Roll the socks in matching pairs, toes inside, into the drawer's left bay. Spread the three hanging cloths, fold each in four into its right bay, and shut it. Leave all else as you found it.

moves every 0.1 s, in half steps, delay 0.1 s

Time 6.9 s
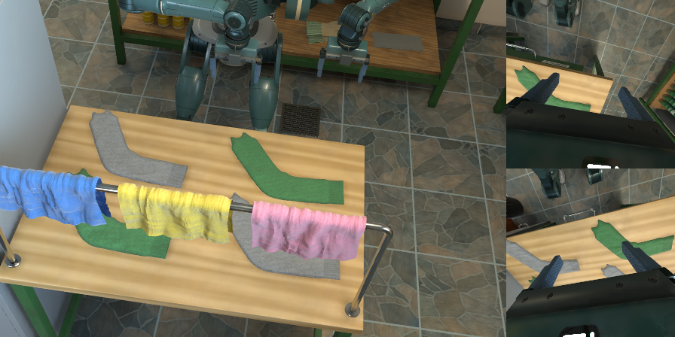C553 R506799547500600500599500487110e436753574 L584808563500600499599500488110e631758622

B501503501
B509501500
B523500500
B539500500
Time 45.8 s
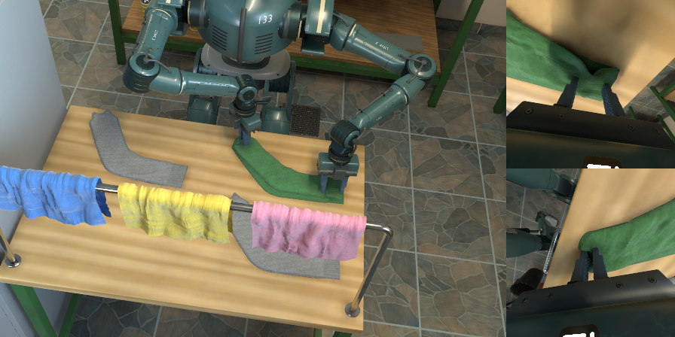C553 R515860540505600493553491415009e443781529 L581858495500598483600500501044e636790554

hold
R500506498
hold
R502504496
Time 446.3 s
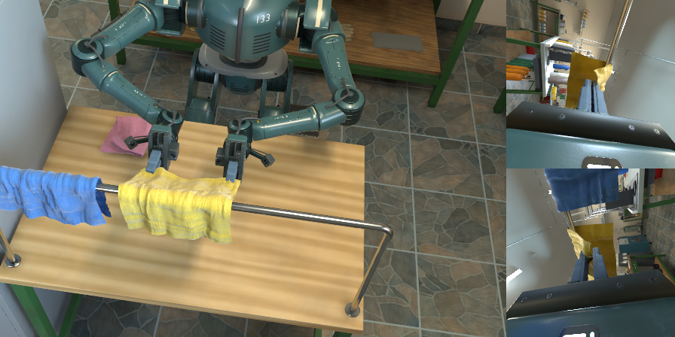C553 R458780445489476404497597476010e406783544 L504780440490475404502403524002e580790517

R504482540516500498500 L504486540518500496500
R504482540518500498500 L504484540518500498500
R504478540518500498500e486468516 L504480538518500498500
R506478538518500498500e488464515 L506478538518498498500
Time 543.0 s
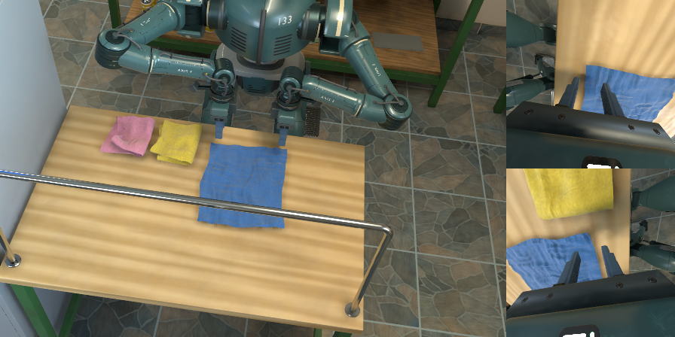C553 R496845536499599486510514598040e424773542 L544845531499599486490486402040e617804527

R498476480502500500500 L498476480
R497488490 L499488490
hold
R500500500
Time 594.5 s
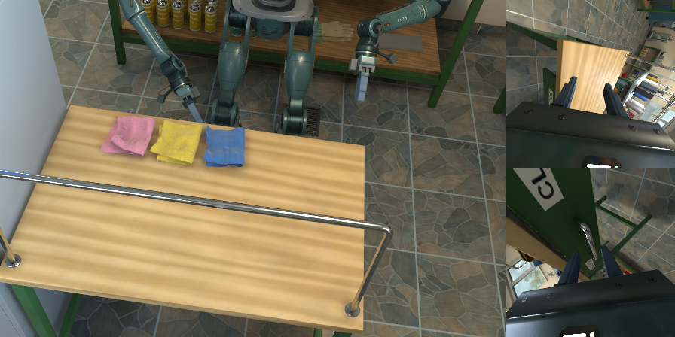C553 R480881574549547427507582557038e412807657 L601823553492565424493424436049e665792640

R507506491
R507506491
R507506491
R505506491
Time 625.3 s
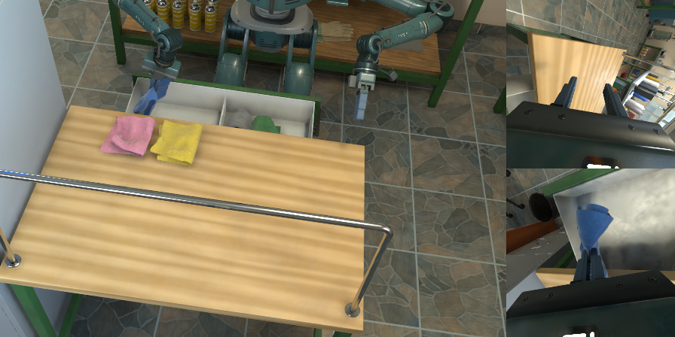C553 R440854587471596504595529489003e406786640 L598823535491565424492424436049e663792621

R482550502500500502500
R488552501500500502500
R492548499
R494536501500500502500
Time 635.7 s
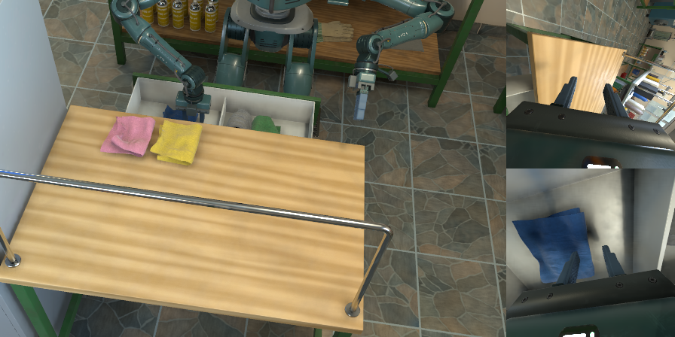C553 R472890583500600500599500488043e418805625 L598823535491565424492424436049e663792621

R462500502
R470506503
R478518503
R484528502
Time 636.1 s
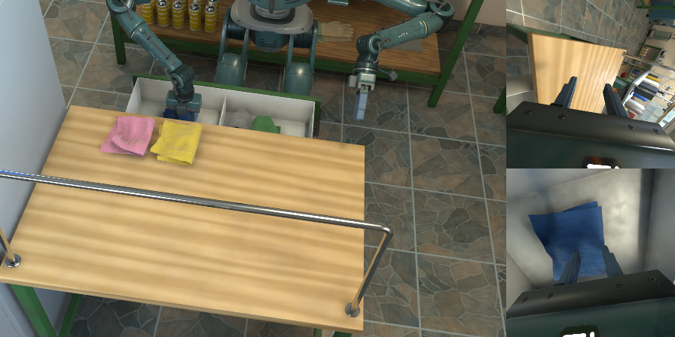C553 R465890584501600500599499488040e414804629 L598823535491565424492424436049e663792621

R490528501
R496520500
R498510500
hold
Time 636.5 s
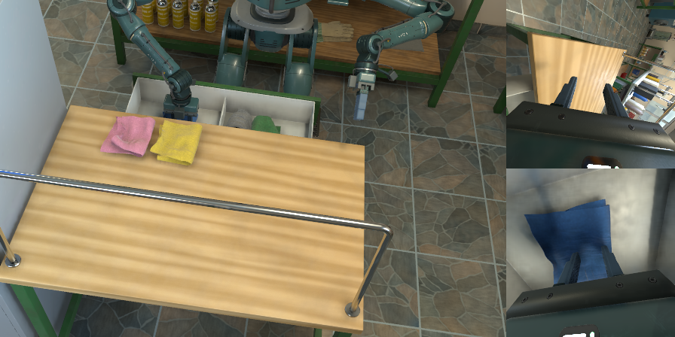C553 R463895584501600500599499488040e415805630 L598823535491565424492424436049e663792621

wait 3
R500502500
R500504500
hold
R500504500
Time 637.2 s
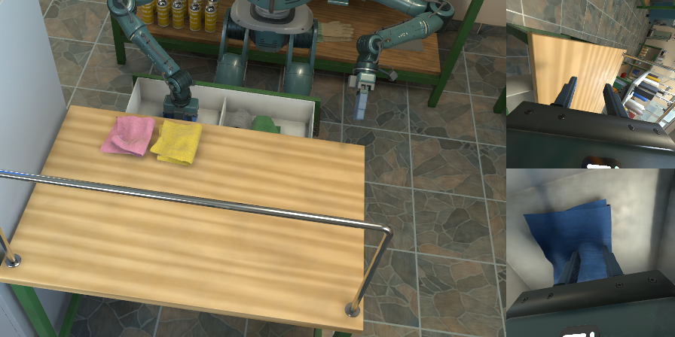C553 R463896584501600500599499488040e415806630 L598823535491565424492424436049e663792621

R500504500
R500504502
R500504502
R498504500
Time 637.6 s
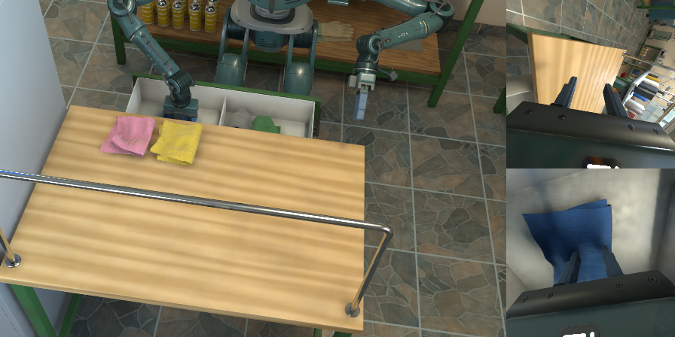C553 R463896584501600500599499488040e415806630 L598823535491565424492424436049e663792621

R494504501
R486504502
R478504503
R472502503
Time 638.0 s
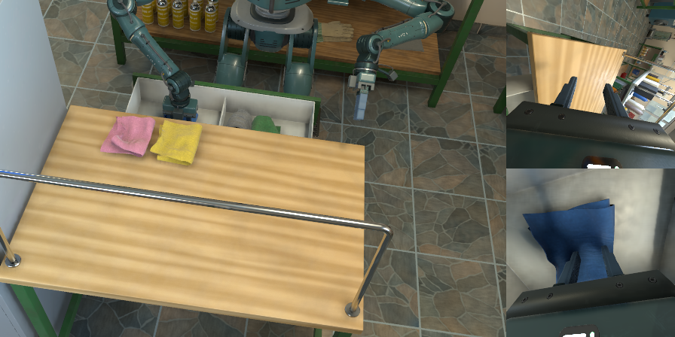C553 R462897584501600500599499488040e414806631 L598823535491565424492424436049e663792621

R470500503
R468502504
R468502502
R468504502
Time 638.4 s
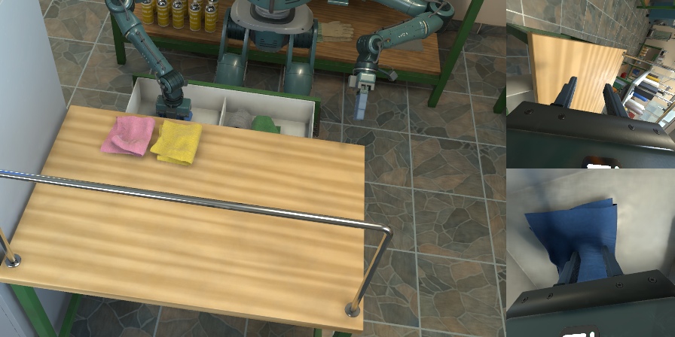C553 R456897585501600500599499488040e412805634 L598823535491565424492424436049e663792621

R468504504
R468504506500500502500
R468504506
R472504503
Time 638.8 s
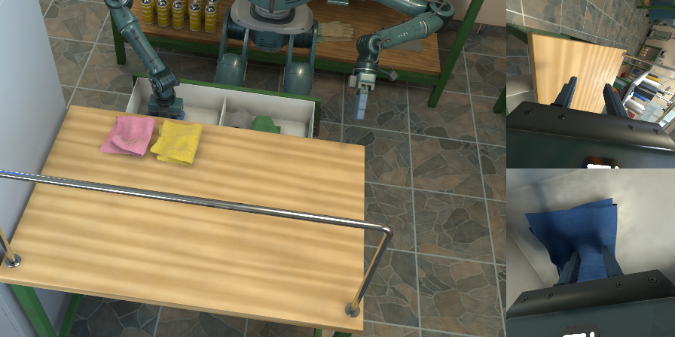C553 R450897585501600500599499488040e410804637 L598822535491565424492424436049e663792621

R480504502
R490504503
hold
hold
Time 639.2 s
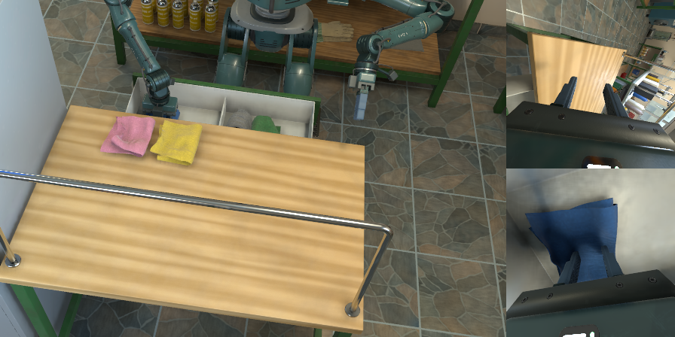C553 R445897586500600500599500488040e409803639 L598823535491565424492424436049e663792621

hold
R500492500
R500480502500500500503
R502460500500500500500
R504442500
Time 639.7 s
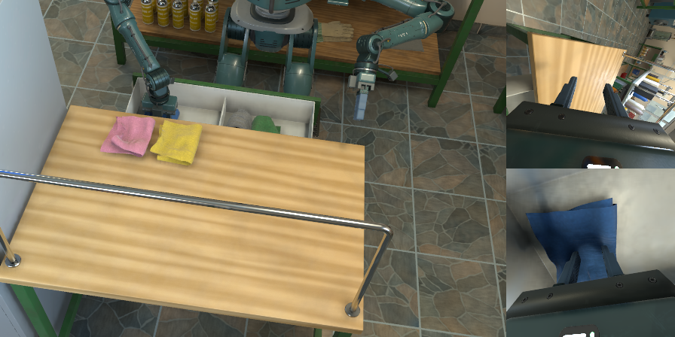C553 R445896586500600500599500488043e409802640 L598823535491565424492424436049e663792621

R506432499
R508430501
R510428499
R514428496502500502504
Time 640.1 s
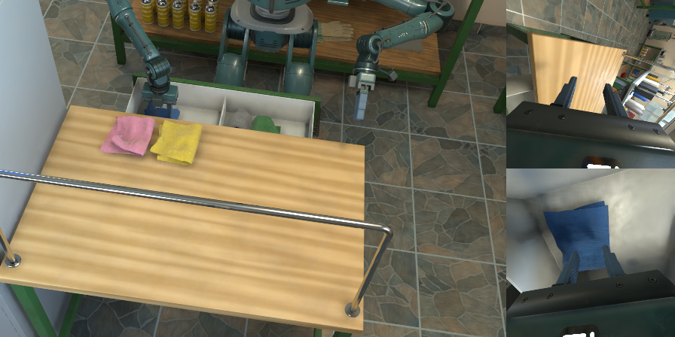C553 R446882586500600500599500488043e407797643 L598823535491565424492424436049e663792621

R517426492
R523426491500500502504
R525430489e502480486
R527434487e505476477
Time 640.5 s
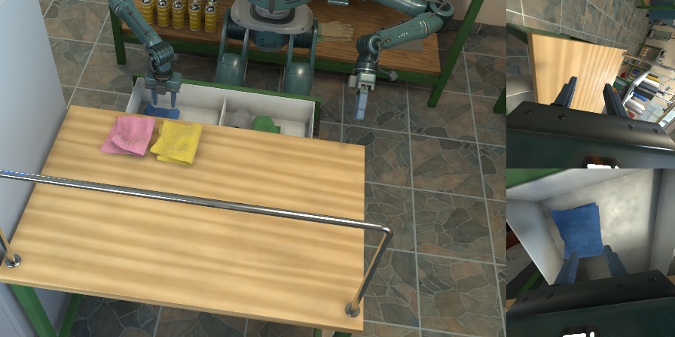C553 R450867585499600500599501488048e406793643 L598823535491565424492424436049e663792621

R528440485e507482475
R530448482502500502503
R532456476
R532462466
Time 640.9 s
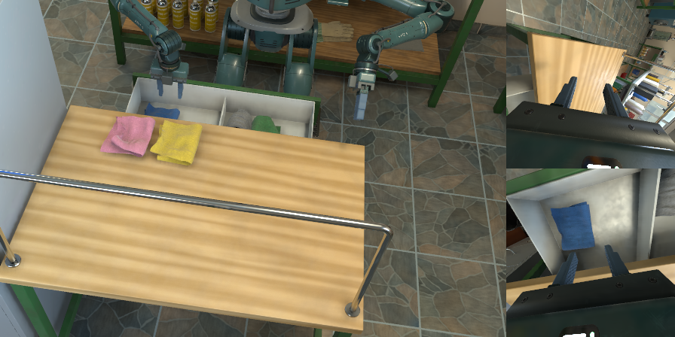C553 R456854582498600500599502488051e407790638 L598822535491565424492424436049e663792621

R533464452
R536466442
R535470434500500502500
R532476432500500502504
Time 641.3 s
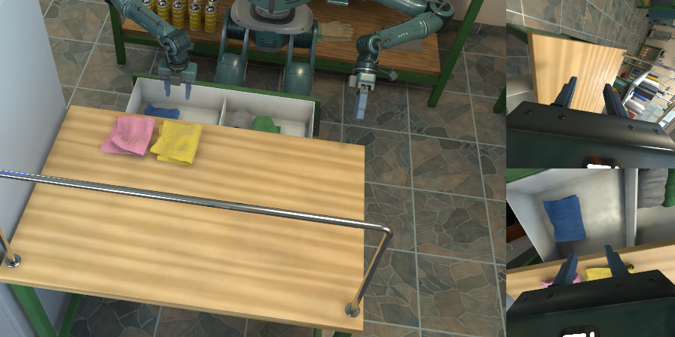C553 R463846572498600501599502488051e413788627 L598823535491565424492424436049e663792621

R532484430
R528492432
R525500435
R523506437498500502500e547498454
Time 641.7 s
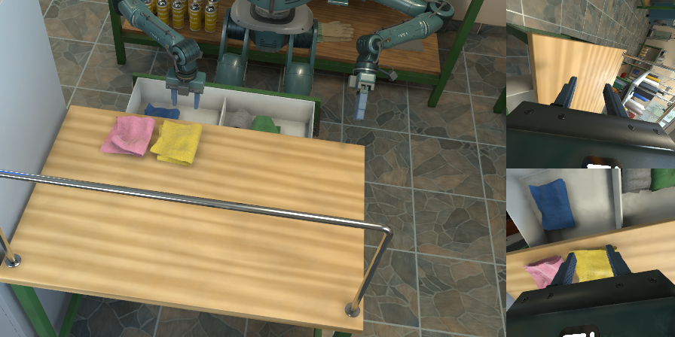C553 R469842558497600501599503488055e422788614 L598823535491565424492424436049e663792621

R523514435e549498456
R521520435498502502500
R517526436
R515528440
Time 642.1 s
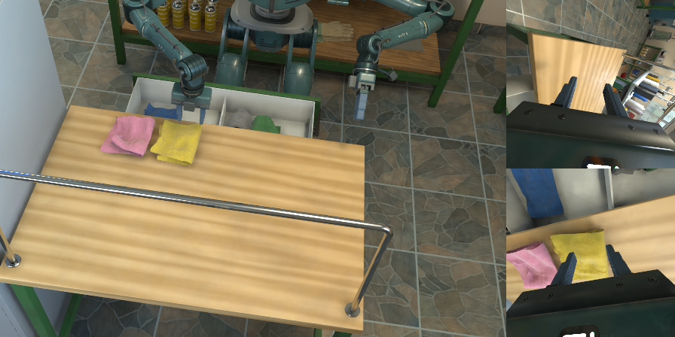C553 R474845544495600501599505488055e433788605 L598823535491565424492424436049e663792621

R511526454500500502500
R507518471
R502508486
hold
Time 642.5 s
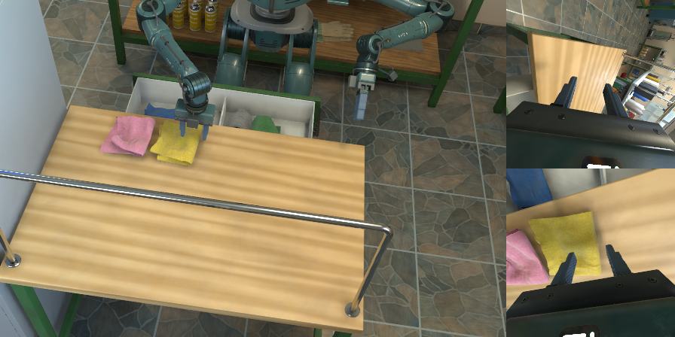C553 R477850534494600502599506487055e442790599 L598823535491565424492424436049e663792621

hold
hold
R498504500
R498510500500502498500
R498520500
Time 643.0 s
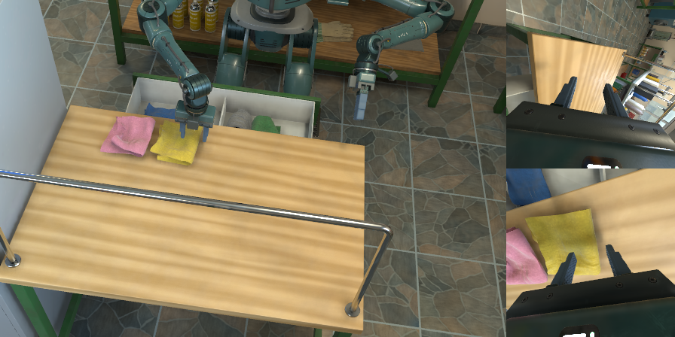C553 R477850534494600501599506487055e443791599 L598823535491565424492424436049e663792621

R498526498498504500500
R496530498
R496528500500502500500
R498522500500502500500
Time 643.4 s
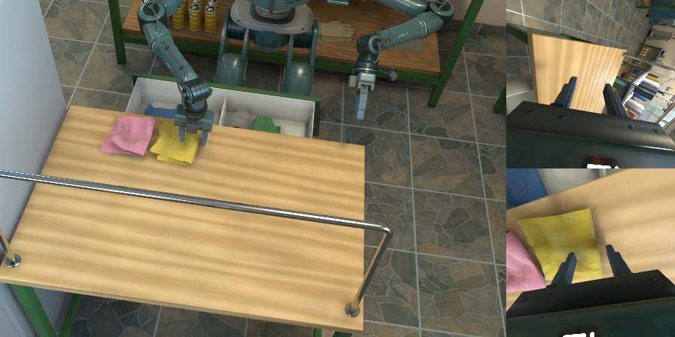C553 R476855534495600501599505485055e443793599 L598823535491565424492424436049e663792621

R500514500
R500506500
hold
hold
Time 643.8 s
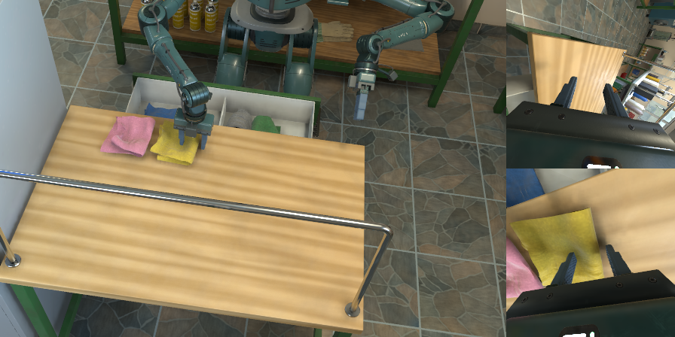C553 R476859534495600501599505484055e443795599 L598823535491565424492424436049e663792621

R500500500
R500502500
R500506500
R500508500
R500506500
R498506500
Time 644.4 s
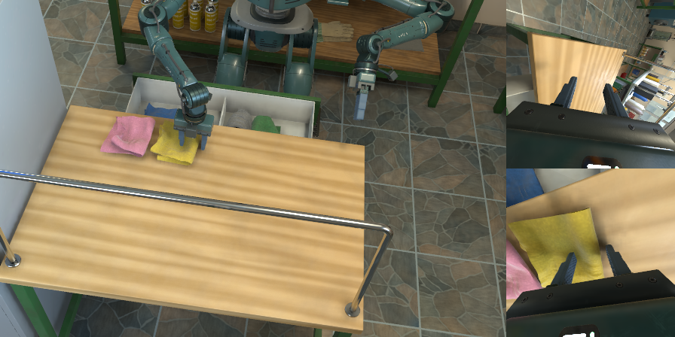C553 R476860534495600501599505484055e443795599 L598823535491565424492424436049e663792621

R498506500
R498508500
R498508500500500500495
R496508500
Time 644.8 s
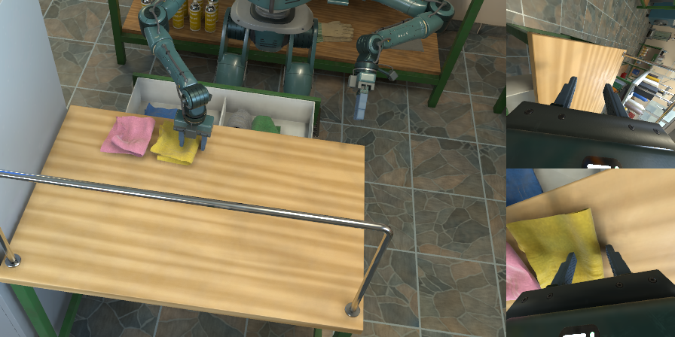C553 R476860534495600501599505484055e443796599 L598822535491565424492424436049e663791621

R494508501500500500492
R494508501
R494508503500500500495
R492508503
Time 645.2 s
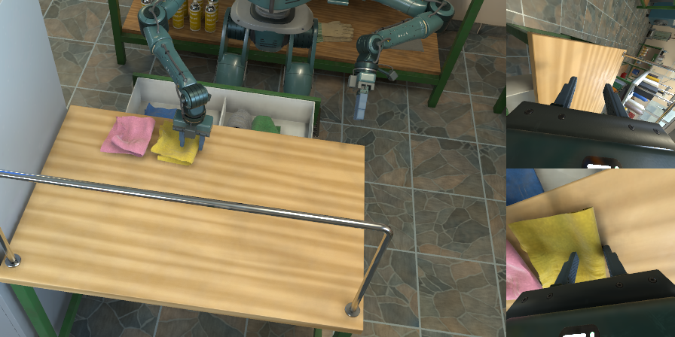C553 R475860534494600500599506484042e443796599 L598822535491565424492424436049e663792621

R494508501502500502495
R492508503
R494508503500500502496
R492506503
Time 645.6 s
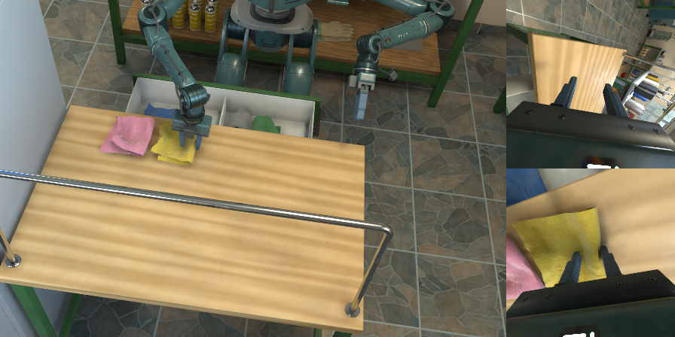C553 R473860534493600501598507484033e443795599 L598823535491565424492424436049e663792621

R494506503500500502495
R492508501
R494508501502500502496
R492506503
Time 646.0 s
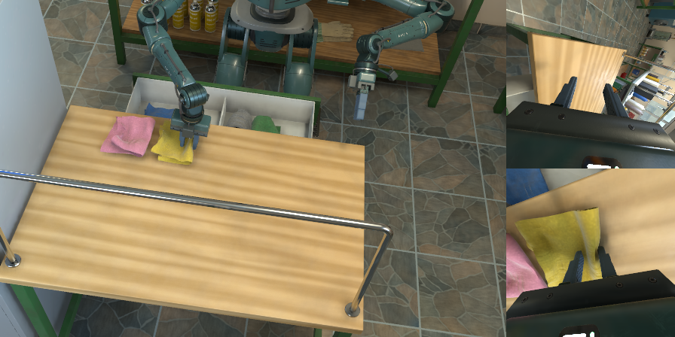C553 R472860534492600501598508484025e442795600 L598822535491565424492424436049e663792621

R494506503500500502495
R492508503500500502500
R492508501500500502492
R490506501502502504500
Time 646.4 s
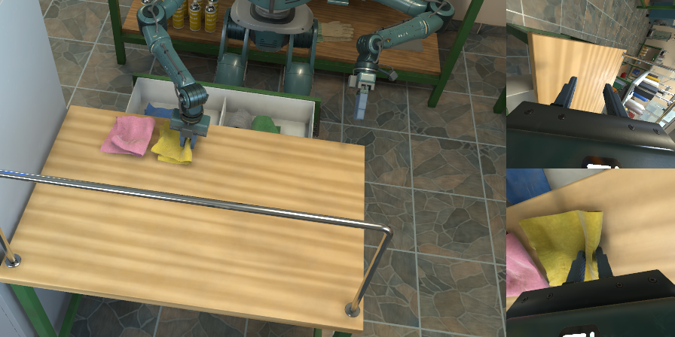C553 R471860534490600501598510484016e442795600 L598822535491565424492424436049e663792621

R490508503502502504492
R492506503500500504500
R490506503501500506494
R490508501501500506494
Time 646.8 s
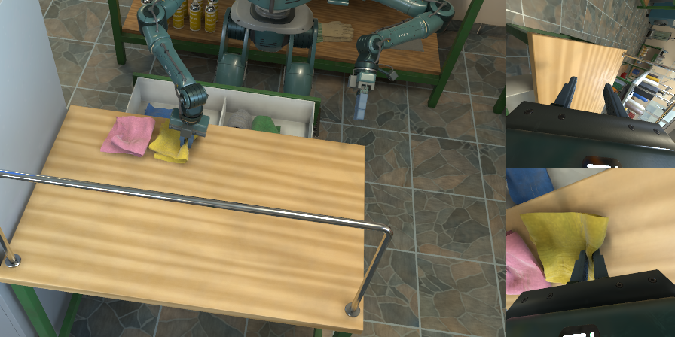C553 R470860535488599501598512484010e442795600 L598822535491565424492424436049e663792621

R490506501502500504495
hold
hold
hold
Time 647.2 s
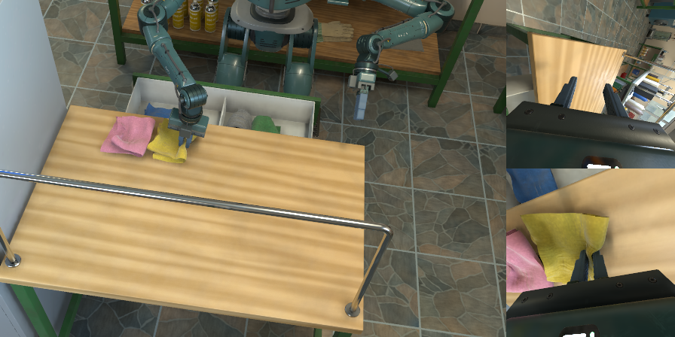C553 R469860535485599502598515484010e442795599 L598822535491565424492424436049e663792621

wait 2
R498500500
R496496500500500502500
R494488503
R494478503
R494472501
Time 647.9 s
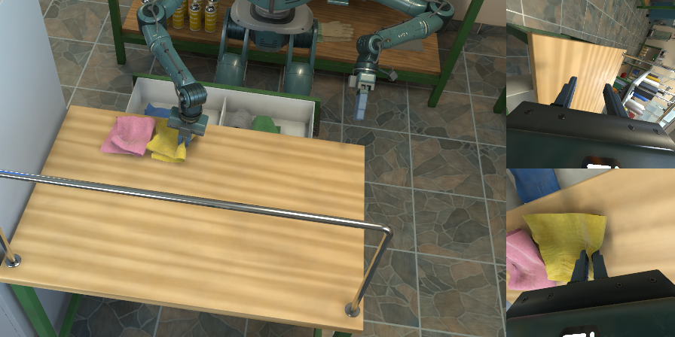C553 R468858535484599502597516484009e442794600 L598823535491565424492424436049e663792621

R494470501
R492468503
R494470503
R492470503
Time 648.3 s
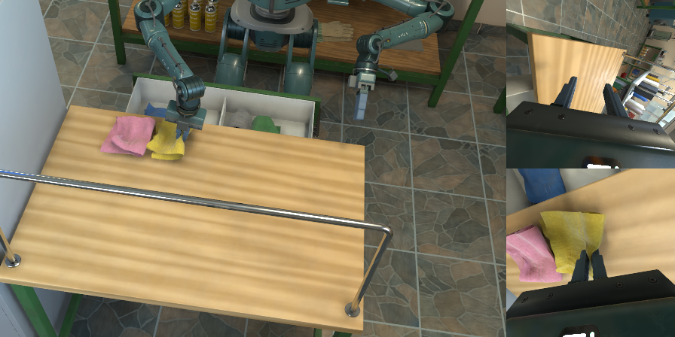C553 R467852535485599502598516484008e440791600 L598822535491565424492424436049e663792621

R492470503
R490470503
R492470503
R493470505
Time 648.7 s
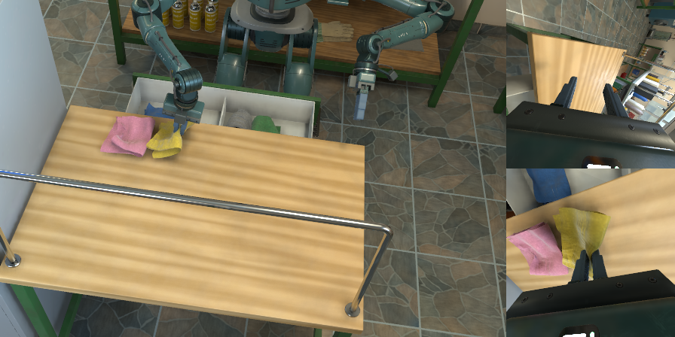C553 R465846536484599502597516484008e438789601 L598822535491565424492424436049e663792621

R494470505500500502500
R494470505
R496472504
R497472506
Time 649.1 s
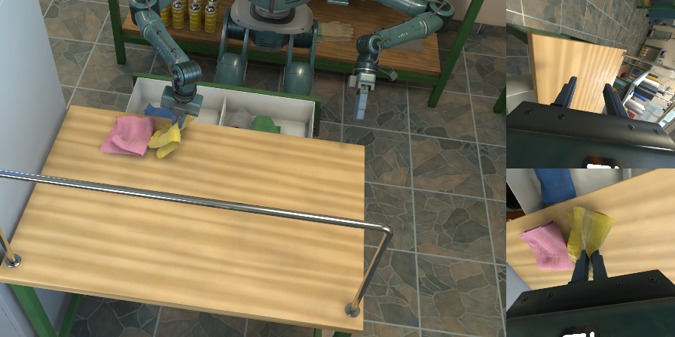C553 R464839537484599502597516484008e437786602 L598823535491565424492424436049e663792621

R497470508500498502500e492478503
R497470508
R499472510
R499472510500498500500
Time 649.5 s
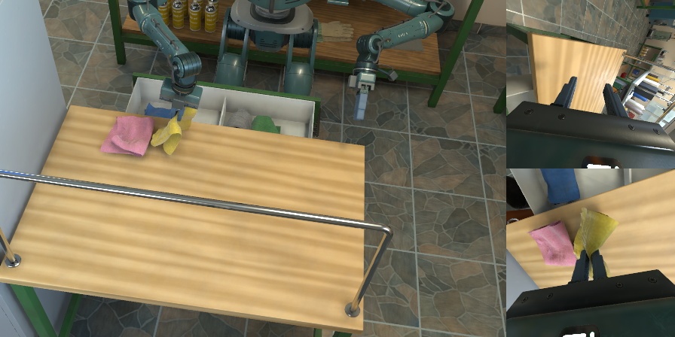C553 R463833539483598502597517485008e436782602 L598822535491565424492424436049e663791621

R499472510
R499480508
R500488504502498502500
hold
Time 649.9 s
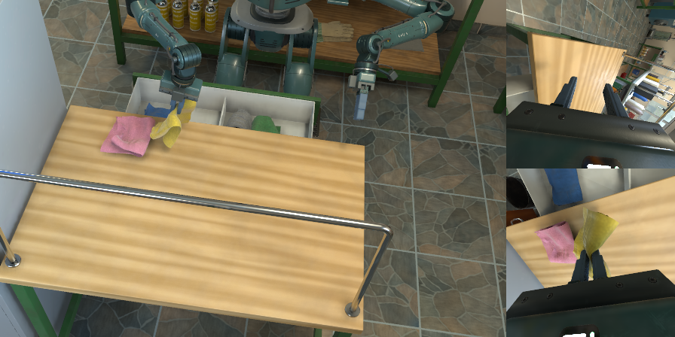C553 R463828541483598502597518486008e434780604 L598822535491565424492424436049e663791621

R502498500500500500500
hold
hold
hold
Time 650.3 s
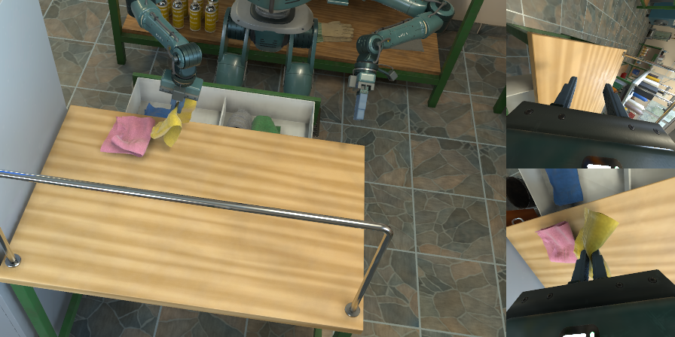C553 R463828541482598502597518486008e434780603 L598823535491565424492424436049e663792621

hold
hold
hold
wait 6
R501500510
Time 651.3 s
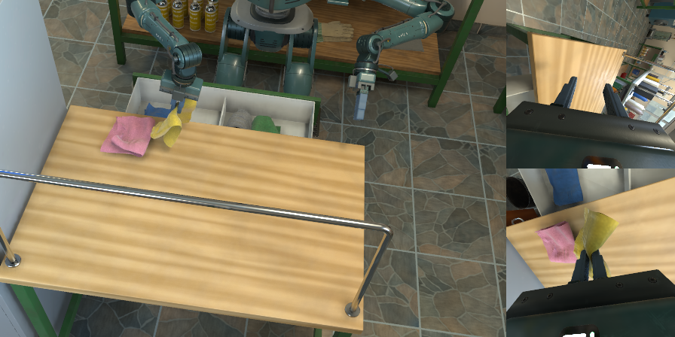C553 R463828541482598502597518486008e434780603 L598823535491565424492424436049e663792621

R501500522
R503500542500498502500
R504500556
R503500564
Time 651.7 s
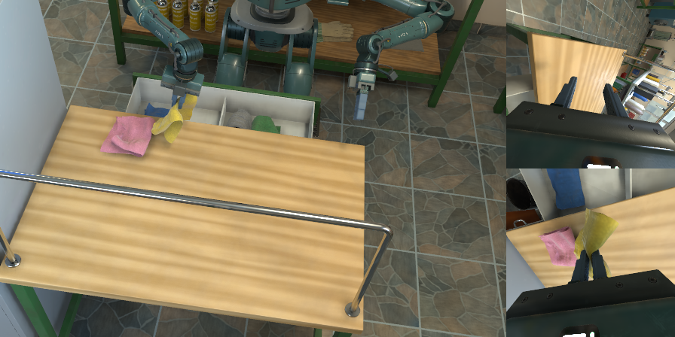C553 R464828547481598502597519487008e431780606 L598823535491565424492424436049e663792621

R501500564502500502500
R501500562
R501500558502500502500e471494529
R498500555500498502500
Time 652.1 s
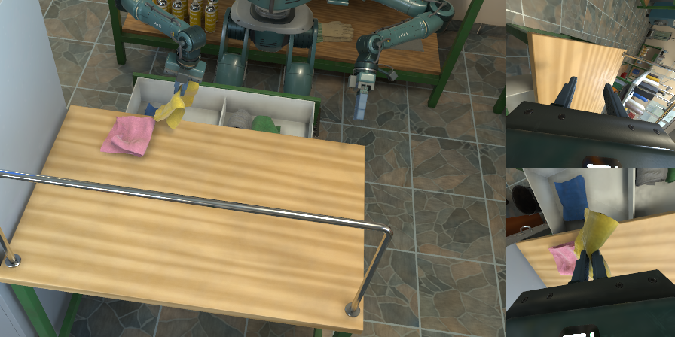C553 R464828560480598502597520488008e424781612 L598823535491565424492424436049e663792621

R498498551500498502500e477486527
R497500545502500502500e482484522
R495500541502500504500e482486522
R492502539e482496522
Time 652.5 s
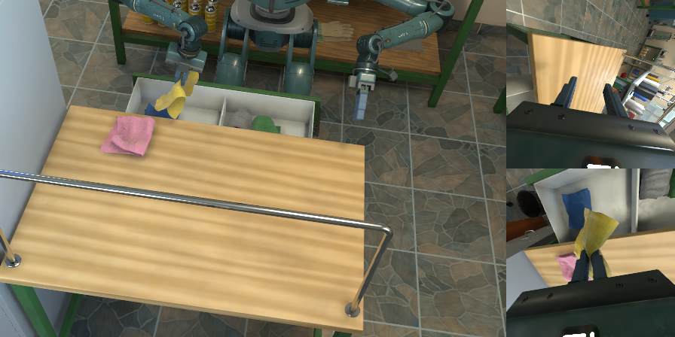C553 R464828570479598502597521488008e419779618 L598823535491565424492424436049e663791621

R490502535500500504500e482500522
R484512534e483504524
R476524533500500504500
R469536532502500504500
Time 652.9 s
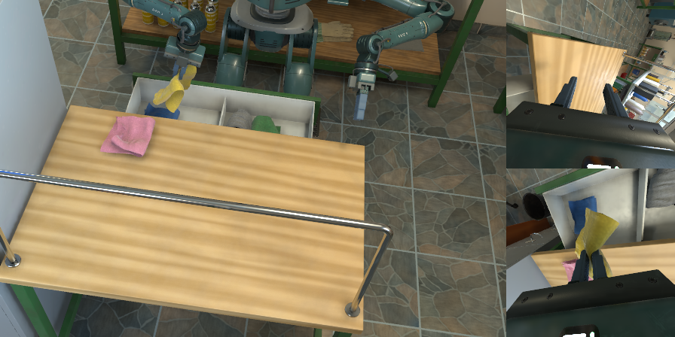C553 R461830578476597503596524489008e416778622 L598823535491565424492424436049e663792621

R465544530503500506500
R465550526501500506500
R467552524
R472552517500500504500
